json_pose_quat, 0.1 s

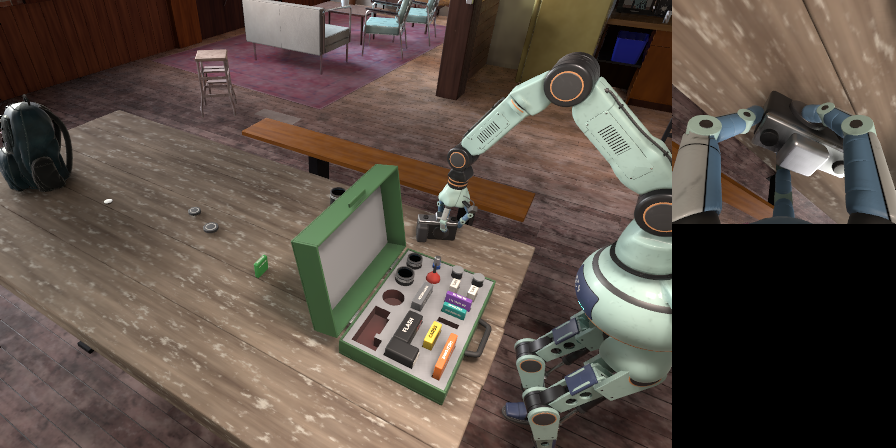R 429 -217 60, 0 0 -100, 100 5 0, 49, tips 0 -33 146, 28 15 146, -30 16 146. Base. Camera 614 979 921, 12 -79 -60, -99 -17 1
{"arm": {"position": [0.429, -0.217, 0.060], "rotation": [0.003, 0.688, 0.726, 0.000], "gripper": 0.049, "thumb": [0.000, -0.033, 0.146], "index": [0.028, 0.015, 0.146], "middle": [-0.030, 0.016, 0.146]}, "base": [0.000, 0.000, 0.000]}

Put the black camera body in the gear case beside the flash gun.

{"arm": {"position": [0.429, -0.217, 0.062], "rotation": [0.004, 0.688, 0.726, 0.000], "gripper": 0.034, "thumb": [0.000, -0.010, 0.137], "index": [-0.001, -0.001, 0.130], "middle": [0.001, -0.001, 0.131]}}
